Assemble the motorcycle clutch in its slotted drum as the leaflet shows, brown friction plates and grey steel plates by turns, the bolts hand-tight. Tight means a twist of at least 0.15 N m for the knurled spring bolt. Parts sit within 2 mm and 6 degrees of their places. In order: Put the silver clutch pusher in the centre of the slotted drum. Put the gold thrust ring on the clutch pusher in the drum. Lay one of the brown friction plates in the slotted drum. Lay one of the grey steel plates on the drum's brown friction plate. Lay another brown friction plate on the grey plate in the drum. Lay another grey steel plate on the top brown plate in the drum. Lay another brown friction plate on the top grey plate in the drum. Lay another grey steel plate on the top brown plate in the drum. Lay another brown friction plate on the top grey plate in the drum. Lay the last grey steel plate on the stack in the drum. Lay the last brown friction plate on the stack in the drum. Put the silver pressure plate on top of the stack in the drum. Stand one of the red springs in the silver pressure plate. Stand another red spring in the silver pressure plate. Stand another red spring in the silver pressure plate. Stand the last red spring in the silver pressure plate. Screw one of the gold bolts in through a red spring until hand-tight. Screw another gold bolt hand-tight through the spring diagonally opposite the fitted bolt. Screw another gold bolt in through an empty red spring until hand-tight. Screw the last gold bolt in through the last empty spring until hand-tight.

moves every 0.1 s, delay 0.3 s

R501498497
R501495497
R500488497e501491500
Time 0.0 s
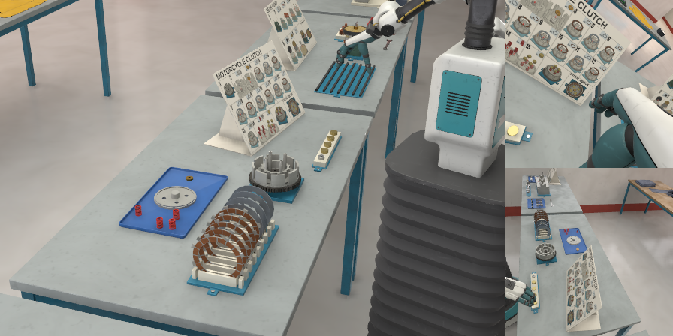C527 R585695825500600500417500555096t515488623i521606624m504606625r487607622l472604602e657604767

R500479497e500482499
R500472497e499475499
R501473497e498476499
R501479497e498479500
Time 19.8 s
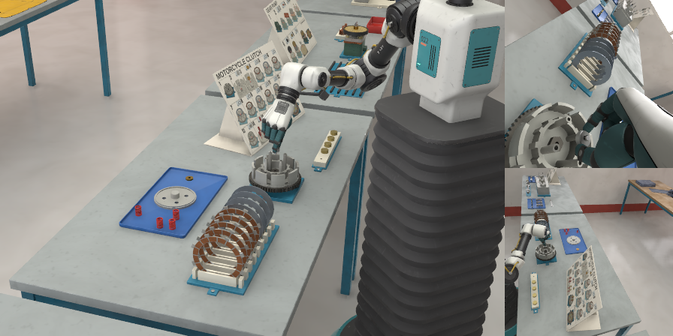C527 R516722720482598501470495405009t515529624i516561625m507545563r490543556l478542551e592688791

hold
R499504498
R499512498
R500518498
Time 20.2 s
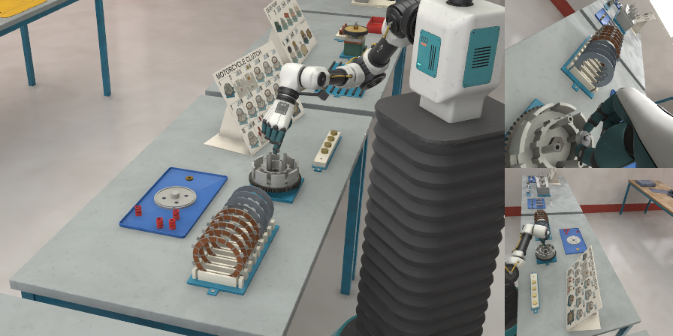C527 R517722720482598500472495404009t514529625i515562625m507544565r490542558l479541552e592688792

R500521498
R500521498
R499520498
R500515498
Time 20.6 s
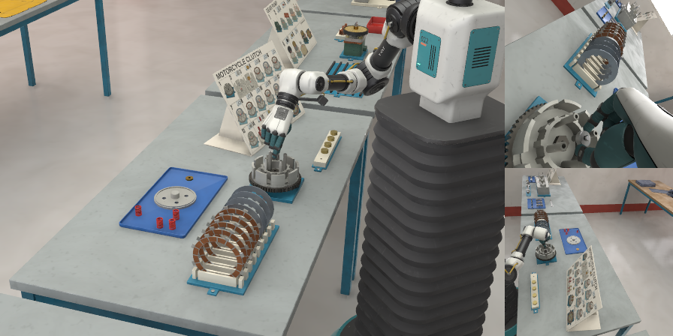C527 R517728720482598500472495404009t514529625i515562625m507544565r490542558l479541553e594691789

R500510499
R500505499
R500503499
R500502499
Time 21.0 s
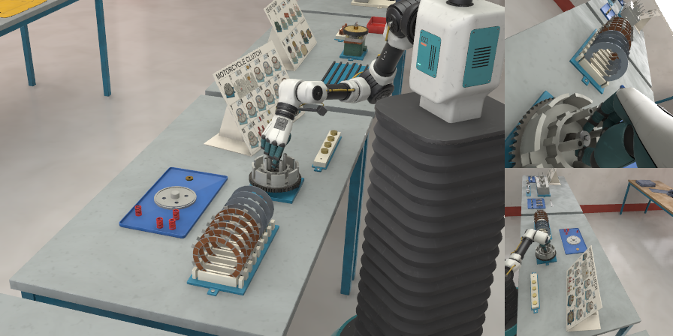C527 R516735720482598500472495404009t514529625i515562625m507544565r490542558l479541553e597696783

hold
hold
hold
R500501498
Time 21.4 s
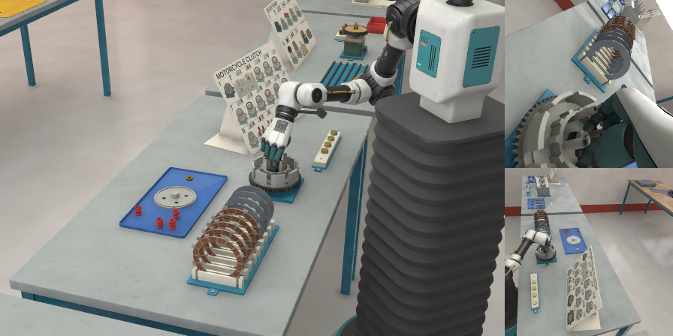C527 R516737720482598500472495404009t514529625i515562625m507544565r490542558l479541553e598697782

R500503498
hold
Rt501507499i501493498
Rt501508498i501492497l500501499
Rt501510498i501491497m500501499r499501499
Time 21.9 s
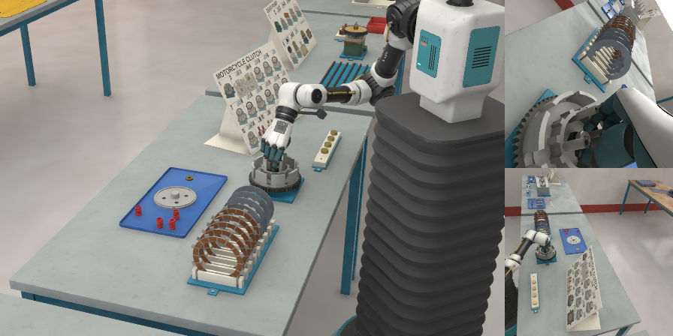C527 R516737720482598500472495404009t514529625i515562625m507544565r490542558l479541553e598697781

Rt501511497i502490497m500501498r499501498
Rt501506499i501495499m500500499r500500499
Rt500500501i500501500m500499501r501499501l500499501
Rt500498500i499503500
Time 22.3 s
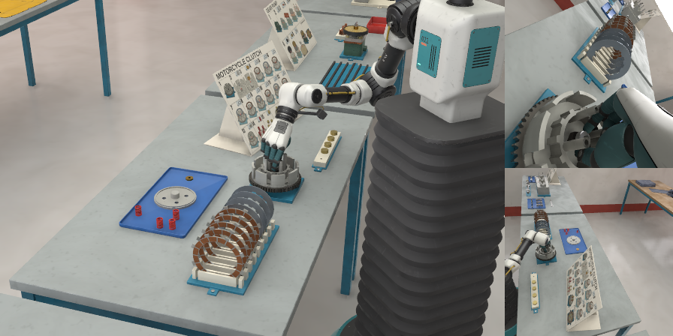C527 R516737720481598500472495404009t514528625i516561624m507544565r490543558l478541552e599697781

Rt500496500i499505500
Rt500495499i499506500m500500502r500499502l500500502
Ri500505500m500498504r499500504l501498503
Rt501499499i500504500m499500507r499499505l501498503
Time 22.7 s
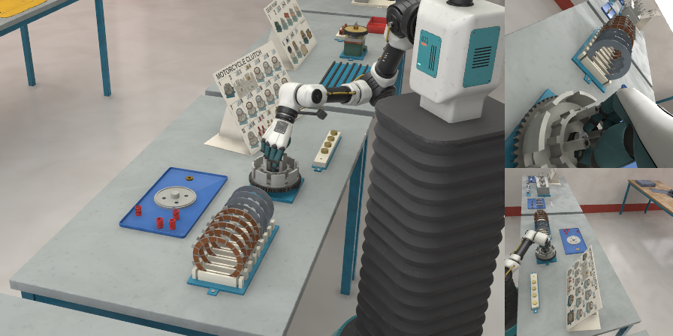C527 R516737720481598500472495404011t514527625i515562625m507544565r491542558l478540553e599697781

Rr499499505l501498503
Rr499500505l500500502
Rm500500502r500500506l500500502
R501495500m500500502r500500507
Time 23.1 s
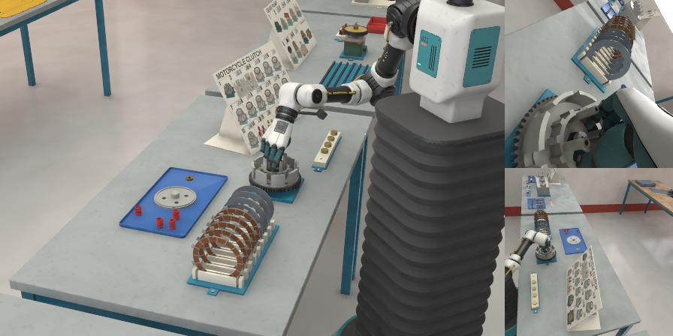C527 R516737720481598500472494404018t515523624i515569625m506543570r490541562l479539556e599697781

R501484499m500500502r500501506l500500502
R500471499r500501502
R499463499r500500499
R500465499r500500498
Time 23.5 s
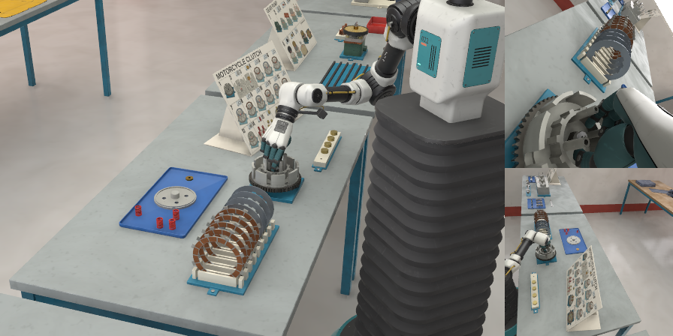C527 R516736720482598500472495404018t515524624i515570625m506543573r490540569l479538558e599697782

R500472498r500500498
R501481498r500500498
R500490498r500500498
hold
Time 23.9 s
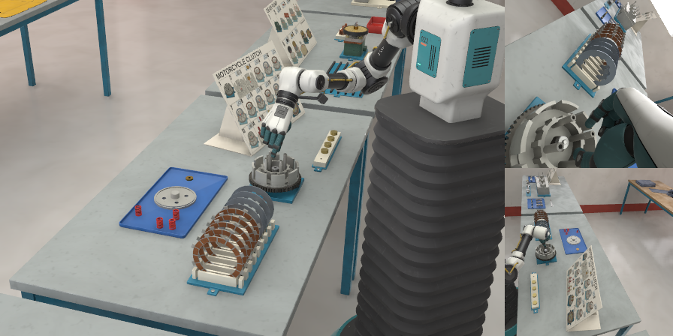C527 R516724720482598500472495404018t515524624i515570625m506543574r490540569l478539560e593690789

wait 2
Rt500499501i500502501
Rt499492502i499511502
Rt499479502i499521502
Rt500472500i500530499
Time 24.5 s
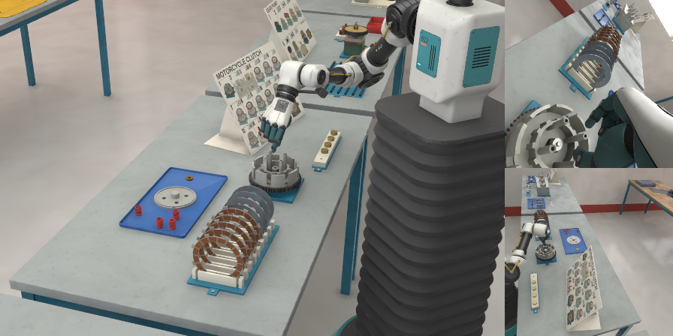C527 R516720720482598500472495404018t515524624i515570625m506543574r490540567l478539560e590687792

Rt501472497
Ri501515497
hold
Rt500497499
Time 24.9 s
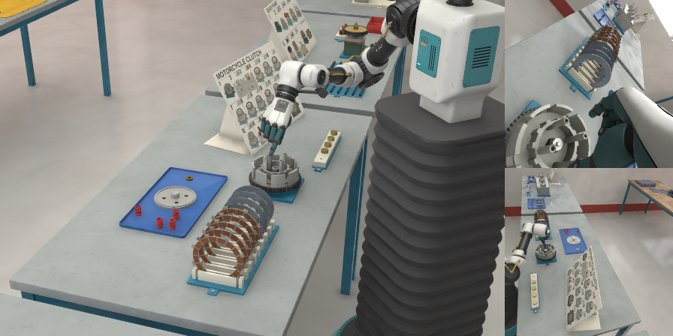C527 R516720720482598500472495404055t515500626i514597626m506543574r490540567l478539560e590687792

hold
hold
hold
hold
hold
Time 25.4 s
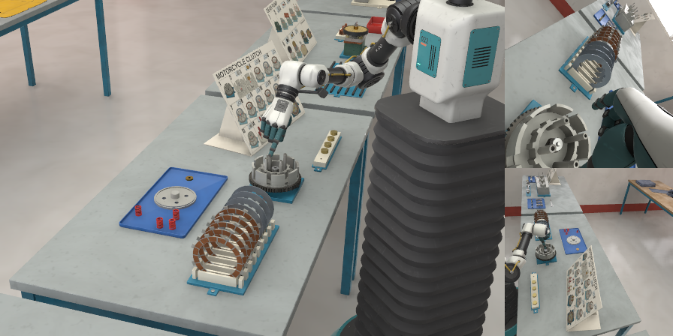C527 R516720720482598500472495404072t515488623i515606624m506543574r490540567l478539560e590687792

hold
R496497499500506499500t500511502i500490502
R490496501499513497500t500516501i500482498
R477498504497520494500t500515499i500483497
R463501507495524493500t500510494i500487488
R449506511494526491500t500510488i501488485
R441510513494527490500t500511484i501489487
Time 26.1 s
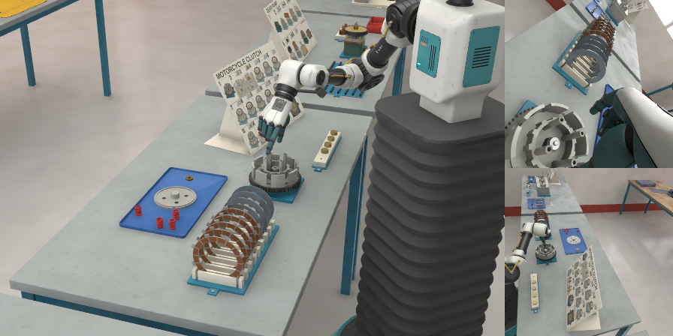C527 R514720720485599501461495408052t515500625i515591624m506543574r490540567l478539560e590688791

R437513514494526491500t501511487i501491493
R436514514495525492500t500506493i500498499
R437516514497524494500t500503498i500497500
R439518512500523496500i500499500
